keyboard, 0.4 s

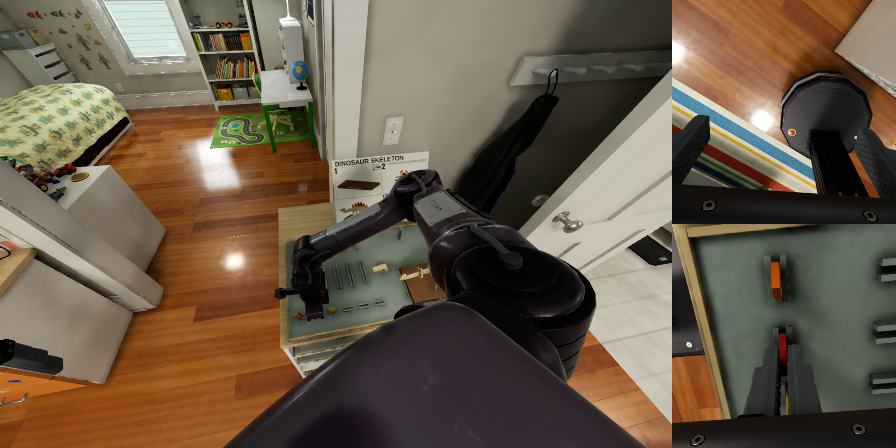R -65 722 272, 0 100 0, -18 0 98, 5. L -446 368 24, 0 100 0, 77 0 64, 110. Base. Head -40 48. Camera 1588, 0 75 67, 100 0 0

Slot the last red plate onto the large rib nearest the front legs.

R> r5 w1 x5
